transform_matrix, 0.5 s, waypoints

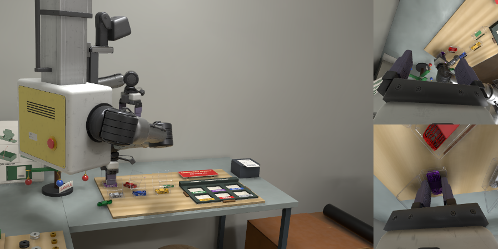R 398 195 799, 0 0 -100, -50 -87 0, 27. L 585 272 1085, 0 0 -100, 0 -100 0, 94. Base. Camera -846 -1172 1493, 78 59 -22, 61 -79 7
right matrix: 0.865 -0.502 0.004 0.398 -0.502 -0.865 -0.001 0.195 0.004 -0.001 -1.000 0.799; gripper: 0.027
left matrix: 1.000 0.001 0.000 0.585 0.001 -1.000 0.000 0.272 0.000 0.000 -1.000 1.085; gripper: 0.094
base: 0.000 0.000 0.000

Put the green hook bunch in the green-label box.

right matrix: 0.865 -0.501 0.003 0.398 -0.501 -0.865 -0.002 0.195 0.003 0.000 -1.000 0.819; gripper: 0.021
